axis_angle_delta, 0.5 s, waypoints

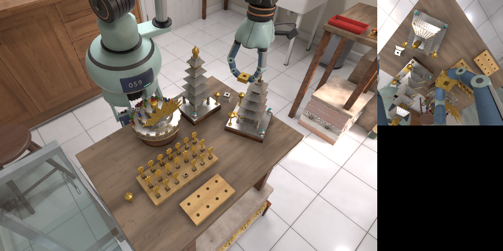R 477 197 261, 2 -7 -100, 43 -90 7, 84, tips 0 -105 133, 20 11 148, -19 11 148. Base. Camera 856 -201 655, -57 31 -76, 51 86 -3

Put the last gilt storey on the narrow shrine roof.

position: -1.0 7.7 0.7; rotation: 0.02 -0.04 1.00 6.9; gripper: 6.9; index: -1.3 -0.1 -0.4; middle: 1.3 -0.1 -0.4
